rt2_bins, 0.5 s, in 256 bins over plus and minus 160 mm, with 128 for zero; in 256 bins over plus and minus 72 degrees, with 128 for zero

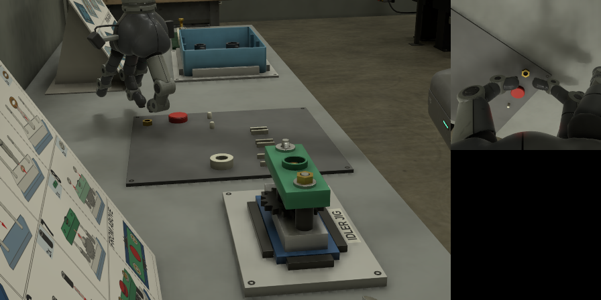R 658 -101 899, -1 0 -100, 69 -73 -1, 24, tips 0 -25 158, 30 125 157, 0 22 160, -30 117 163. Camera 372 994 1231, 12 -93 -35, -99 -12 -2

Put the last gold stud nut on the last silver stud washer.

0 129 128 115 128 128 128 215 128 128 128 128 128 128 128 128 128 128 127 129
